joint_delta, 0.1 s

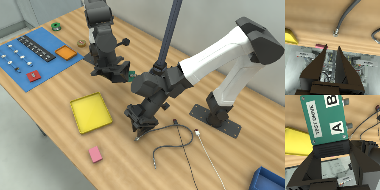R joints 53 -16 118 54 86 36, 190 -69 132, 20 36 -91, -33 90 28, 60. L joints 47 -12 140 13 108 21, 301 93 47, 63 -23 -74, 35 94 0, 24. Camera 621 315 719, -54 -35 -77, -56 83 2

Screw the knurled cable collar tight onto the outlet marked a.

R500500500500500500490 L501504509482506502500
